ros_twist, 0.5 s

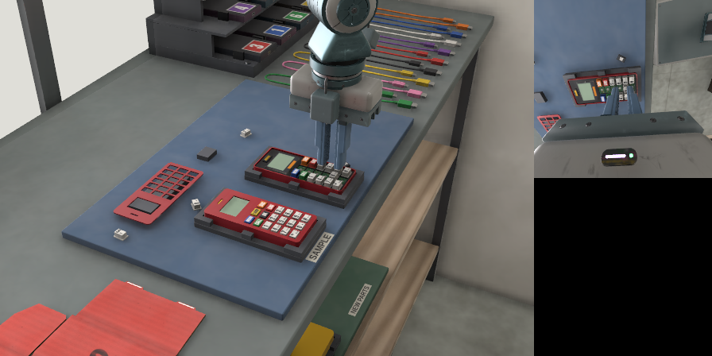R 512 70 61, -1 0 -100, -100 9 1, 14. Camera 302 816 556, 31 -76 -57, -92 -38 0

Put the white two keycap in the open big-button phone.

twist: {linear: {x: 0.184, y: -0.092, z: 0.010}, angular: {x: 0.00, y: -0.01, z: -0.24}}
gripper: {position: 0.014}
